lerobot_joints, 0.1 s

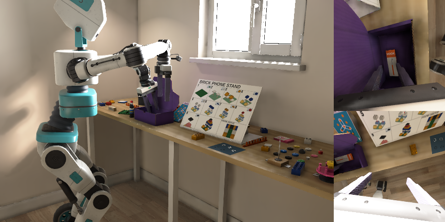R joints 109 43 -94 97 -75 97 -126, 466 -208 199, 0 0 -100, 0 -100 0, 128. L joints 96 24 -103 104 76 -83 16, 484 94 64, 27 12 -95, -87 -38 -30, 50. Torso joints 276. Base. Camera 28 -1780 480, 27 94 -21, 96 -28 1
{"right_j1.pos": 109.0, "right_j2.pos": 43.2, "right_j3.pos": -94.4, "right_j4.pos": 97.3, "right_j5.pos": -75.1, "right_j6.pos": 96.8, "right_j7.pos": -125.5, "right_grip.pos": 100, "left_j1.pos": 96.3, "left_j2.pos": 24.0, "left_j3.pos": -102.7, "left_j4.pos": 104.5, "left_j5.pos": 76.1, "left_j6.pos": -83.0, "left_j7.pos": 15.7, "left_grip.pos": 39, "t1.pos": 275.6, "forward.pos": 0.0, "left.pos": 0.0, "turn_left.pos": 0.0}

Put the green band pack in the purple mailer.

{"right_j1.pos": 108.8, "right_j2.pos": 43.3, "right_j3.pos": -94.5, "right_j4.pos": 97.5, "right_j5.pos": -75.3, "right_j6.pos": 96.5, "right_j7.pos": -125.4, "right_grip.pos": 100, "left_j1.pos": 100.3, "left_j2.pos": 24.7, "left_j3.pos": -99.8, "left_j4.pos": 104.9, "left_j5.pos": 80.8, "left_j6.pos": -86.4, "left_j7.pos": 14.3, "left_grip.pos": 39, "t1.pos": 278.1, "forward.pos": -0.2, "left.pos": 0.0, "turn_left.pos": 0.0}
